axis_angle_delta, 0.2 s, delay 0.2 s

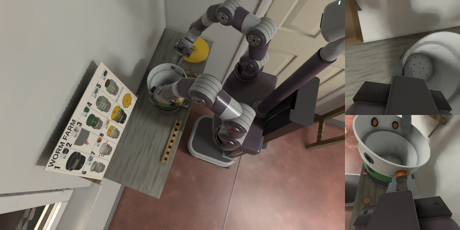R 453 -147 275, 29 78 -55, 86 3 50, 26. L 494 83 285, 46 -20 -86, -36 -93 2, 9. Base. Camera 225 455 1310, 12 -28 -95, -94 -35 -2

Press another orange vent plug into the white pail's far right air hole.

right position: 0.0 -0.2 0.0; rotation: -0.45 -0.56 -0.70 0.1; gripper: 4.2
left position: 0.1 0.0 0.0; rotation: 0.85 -0.53 -0.03 0.7; gripper: 0.0
base: 0.0 0.0 0.0
